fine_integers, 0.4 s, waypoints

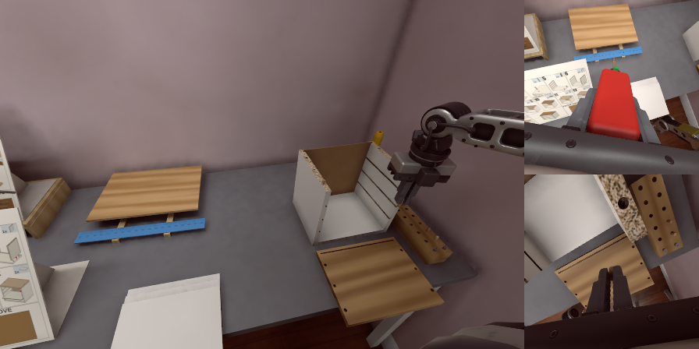R 332 -522 957, 0 0 -100, -49 -87 0, 6. L 448 295 1213, 43 -37 -82, -65 -76 0, 42. Base. Head -25 39. Camera 118 -36 1352, 71 -33 -63, -42 -91 0
33162,-52196,95706,-30370,8016,5,602,44756,29462,121270,26480,-9713,8213,4176,0,0,0,-4358,6754

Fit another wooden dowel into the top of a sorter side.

42487,-43568,102073,-29212,11650,14,0,44732,29444,121383,26462,-9708,8245,3169,-4,3,1,-4375,6752
